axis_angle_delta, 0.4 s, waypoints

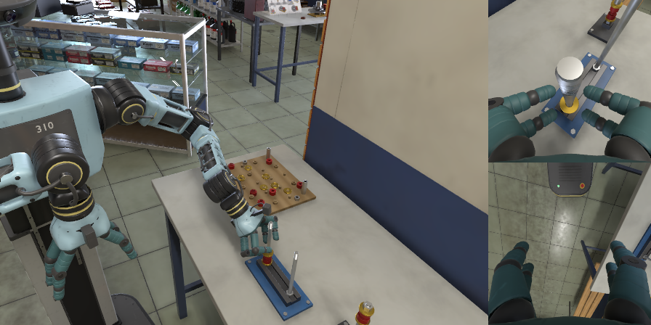R 412 -8 292, 0 0 -100, 0 100 0, 112, tips 19 -66 131, 19 66 131, -19 66 131, -19 -66 131. L 475 403 85, 64 26 -72, 38 -93 0, 32, tips 19 24 110, 19 -24 110, -19 -24 110, -19 24 109. Base. Camera 883 -94 802, -60 57 -57, 67 74 3

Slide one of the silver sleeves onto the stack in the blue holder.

right position: 0.0 -0.1 0.0; rotation: 0.16 -0.92 -0.36 0.1
left position: -6.5 1.8 3.0; rotation: -0.29 0.61 0.74 0.1; gripper: 2.2; thumb: 0.0 -0.4 -0.2; index: 0.0 0.4 -0.2; middle: 0.0 0.4 -0.2; ring: 0.0 -0.4 -0.2
base: 0.0 0.0 0.0
